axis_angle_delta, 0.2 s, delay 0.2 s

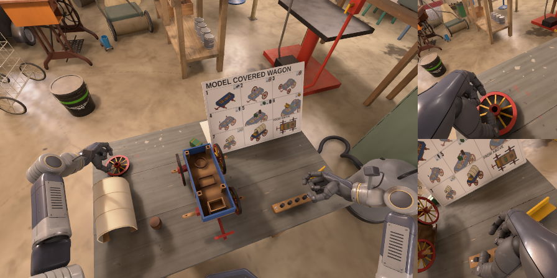R 407 -234 96, 0 85 -53, 90 -24 -38, 20, tips 17 22 107, 17 71 108, 7 43 75, -10 40 66, -22 39 59. L 640 413 46, 2 -41 -91, -100 -5 0, 20, tips 16 -22 106, 17 -71 108, 6 -44 74, -10 -41 66, -21 -39 60. Base. Camera 204 122 731, 57 -10 -81, -16 -99 2

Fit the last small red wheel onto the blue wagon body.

right position: -0.4 -3.5 -1.6; rotation: -0.37 -0.82 0.43 16.8; gripper: 2.0; thumb: -0.1 0.0 0.0; index: 0.0 0.0 0.0; middle: 0.0 0.0 0.0; ring: 0.0 0.0 0.0; little: 0.0 0.0 0.0
left position: 0.0 0.0 0.0; gripper: 2.0; thumb: 0.0 0.0 0.0; index: 0.0 0.1 0.1; middle: 0.0 0.0 0.0; ring: 0.0 0.0 0.0; little: 0.0 0.1 -0.1
base: 0.0 0.0 0.0
